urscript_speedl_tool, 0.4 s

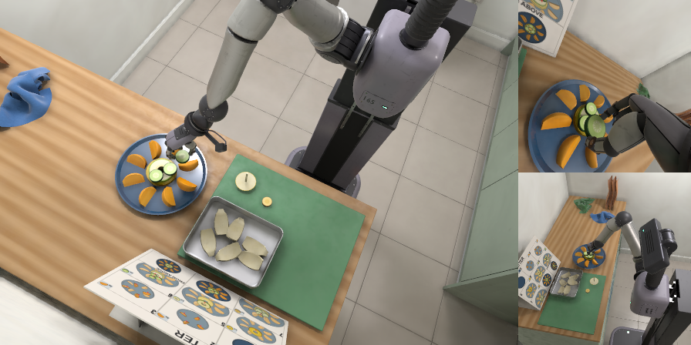R -131 891 460, -1 100 0, -96 -1 -30, 23, tips 13 13 104, 13 59 105, 6 38 52, -8 36 47. Base. Camera 1016, 9 90 42, 100 -10 0

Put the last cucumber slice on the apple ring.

speedl(in_tool([-0.063, 0.107, 0.102, -0.01, 0.00, -0.10]), a=5)
rq_move(232)
set_thumb([0.000, 0.000, 0.000])
set_index([0.000, 0.000, 0.000])
set_middle([0.000, 0.000, 0.000])
set_ring([0.000, 0.000, 0.000])
set_base([0.000, 0.000, 0.000])
